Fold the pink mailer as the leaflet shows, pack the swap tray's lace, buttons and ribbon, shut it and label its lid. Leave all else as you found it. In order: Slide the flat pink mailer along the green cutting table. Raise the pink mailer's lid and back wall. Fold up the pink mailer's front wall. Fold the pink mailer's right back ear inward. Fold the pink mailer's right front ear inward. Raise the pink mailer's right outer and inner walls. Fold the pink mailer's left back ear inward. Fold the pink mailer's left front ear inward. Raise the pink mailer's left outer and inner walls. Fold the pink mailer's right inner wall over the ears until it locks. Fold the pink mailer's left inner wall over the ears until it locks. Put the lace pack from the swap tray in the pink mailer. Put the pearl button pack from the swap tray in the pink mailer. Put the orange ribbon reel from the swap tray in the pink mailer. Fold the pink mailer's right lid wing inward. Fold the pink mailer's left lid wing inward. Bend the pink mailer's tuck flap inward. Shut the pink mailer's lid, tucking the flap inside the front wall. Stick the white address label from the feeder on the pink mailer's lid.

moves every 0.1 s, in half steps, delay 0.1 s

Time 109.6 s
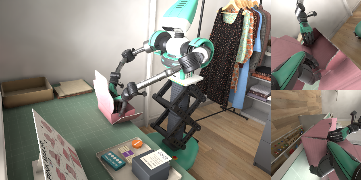C522 R455658573439568460557504418042t515519624i521575625m504575625r488576622l473578609e489603689 L482654525478597487549499413022t515473624i521436626m504436625r488435622l472434609e575567514

hold
hold
R499462502t500496500i500504500m500504500r500504500l500504500e492480506 L506472502t500505500i500495500m500495500r500495500l500494500
R499424502500502500500 L510444506t500510500i500489500m500489500r500490500l500489500
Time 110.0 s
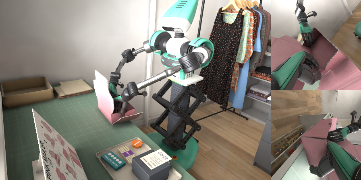C522 R455657573439568460557504418044t515518624i521576625m504576625r488577622l473579609e488602690 L483653526478597487549499413024t515474624i522435626m504435625r488434622l472432609e576566513

R496398502 L512424508t500512500i499487500m500487500r500488500l500487500
R499408502503502497500 L515432507
R500434494508504488500 L515448497503498497500t500503500r500496500
R504466483513506476500 L519468487505496491500
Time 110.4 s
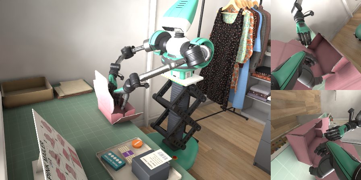C522 R455639573440571462556504417049t514515624i521579625m504579625r488579622l473582609e486596691 L485640527478597487550499413048t515485624i521422626m504422625r488422622l472419609e581558512

R508488475516508469500 L521482479506496490500
R508492475519508466500 L521484476508496488500
R510496477520508465500 L522486477509496489500
R510496477520506465500 L521486479508496488500
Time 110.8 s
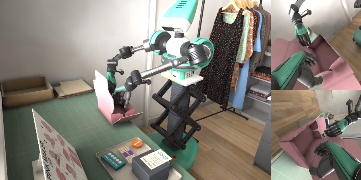C522 R457638569454584473553502415049t514515624i521579625m504579625r488580622l473582609e483595684 L489637523485598490552500415048t515485624i521422626m504422625r488422622l472419609e583556511

R510496477517506465500 L522486477506496490500e514508493
R510496477517508465500 L522486477506496490500
R510496477519508466500 L522486477506496490500
R510498477519508466500 L521486479508496488500
